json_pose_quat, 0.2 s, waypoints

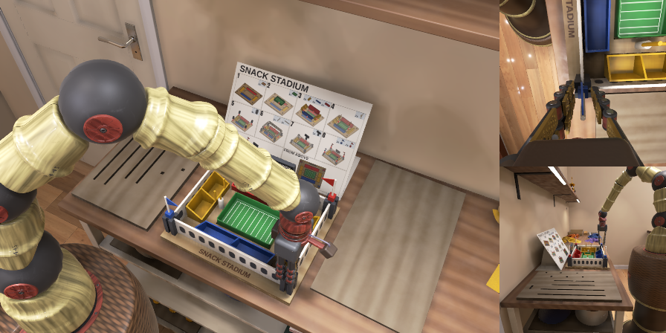R 379 -385 117, 0 0 -100, 100 2 0, 29. Base. Camera -91 -569 1085, 55 34 -76, 51 -86 -1
{"arm": {"position": [0.379, -0.385, 0.117], "rotation": [0.001, -0.701, -0.713, 0.001], "gripper": 0.029}, "base": [0.000, 0.000, 0.000]}

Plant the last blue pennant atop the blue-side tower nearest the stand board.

{"arm": {"position": [0.380, -0.385, 0.146], "rotation": [0.002, -0.701, -0.713, 0.001], "gripper": 0.045}}
